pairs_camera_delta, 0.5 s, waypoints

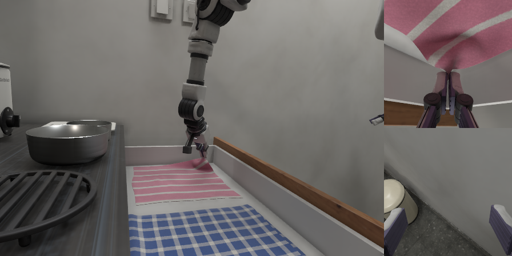R 905 -27 1166, -72 46 51, 53 -9 84, 96. L 47 98 893, 23 73 64, -87 -14 46, 2. Camera 974, 6 -99 -16

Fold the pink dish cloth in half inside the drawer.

R: position x=+0 y=+0 z=+0 rotation rx=+0.1 ry=+0.1 rz=-0.1 | L: position x=-21 y=-37 z=-97 rotation rx=-0.5 ry=+2.9 rz=-0.2 grip=-1
